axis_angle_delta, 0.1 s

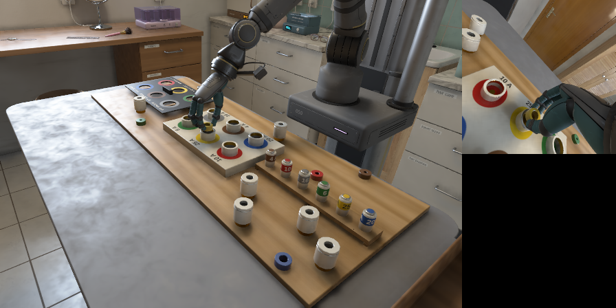R 552 -13 73, 0 1 -100, 100 -3 0, 19, tips 13 23 104, 20 55 105, 5 55 105. Base. Camera 948 553 408, -55 -66 -52, -78 62 4

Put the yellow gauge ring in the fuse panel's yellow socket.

position: -0.3 -0.1 -0.4; gripper: 0.4; thumb: 0.1 1.1 -0.3; index: -0.1 -0.5 -0.2; middle: 0.0 -0.5 -0.2
base: 0.0 0.0 0.0
